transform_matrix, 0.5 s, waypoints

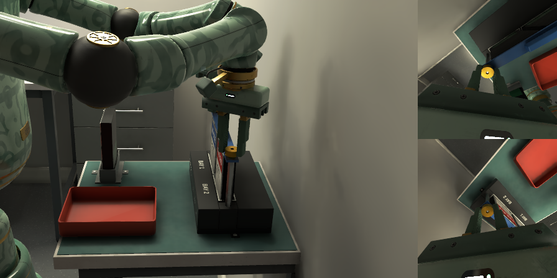R 556 -133 1007, 0 -1 -100, -84 54 0, 26. L 557 119 1002, -1 1 -100, -73 -69 0, 25. Base. Camera 418 -915 1356, 11 91 -39, 99 -10 5
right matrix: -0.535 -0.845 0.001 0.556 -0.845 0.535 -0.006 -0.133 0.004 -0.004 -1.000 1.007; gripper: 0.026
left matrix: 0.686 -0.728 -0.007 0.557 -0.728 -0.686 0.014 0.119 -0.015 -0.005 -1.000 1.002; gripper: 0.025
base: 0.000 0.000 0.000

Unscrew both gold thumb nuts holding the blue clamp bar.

right matrix: 0.597 -0.802 0.001 0.555 -0.802 -0.597 -0.009 -0.132 0.008 0.005 -1.000 1.004; gripper: 0.000
left matrix: 0.924 0.381 -0.001 0.558 0.381 -0.924 0.015 0.120 0.005 -0.014 -1.000 1.002; gripper: 0.000
